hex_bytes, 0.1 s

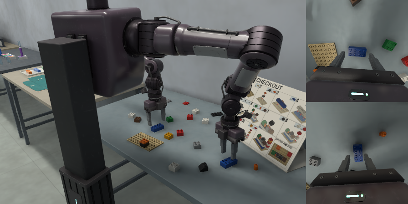R 259 606 925, -1 100 0, 49 0 -87, 44. L -23 607 1260, 0 100 0, 81 0 58, 76. Base. Camera 658, -3 37 93, 100 7 0

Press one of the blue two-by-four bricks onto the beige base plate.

8008008008008008009A580180585D8008008004F2800800800
